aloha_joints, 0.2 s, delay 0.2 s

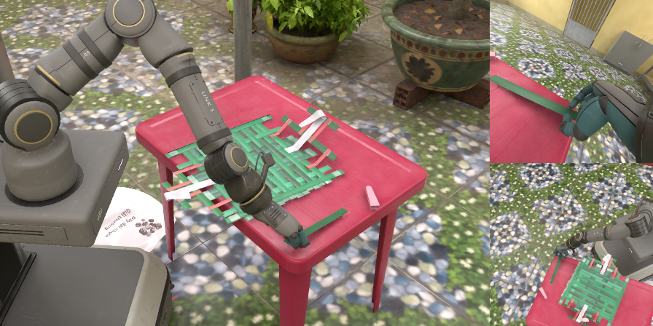R joints 139 -55 129 113 -49 -20 124, 558 -42 529, 25 25 -93, 71 -71 0, 6, tips 15 25 91, 15 50 92, 5 37 55. Torso joints 252. Camera 524 -772 1301, -7 78 -62, 100 8 0
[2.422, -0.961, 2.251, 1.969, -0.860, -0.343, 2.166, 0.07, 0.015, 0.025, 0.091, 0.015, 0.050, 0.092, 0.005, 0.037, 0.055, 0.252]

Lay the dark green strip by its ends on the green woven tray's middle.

[2.407, -0.955, 2.233, 1.973, -0.897, -0.345, 2.205, 0.00, 0.015, 0.031, 0.088, 0.016, 0.045, 0.089, 0.005, 0.038, 0.054, 0.252]
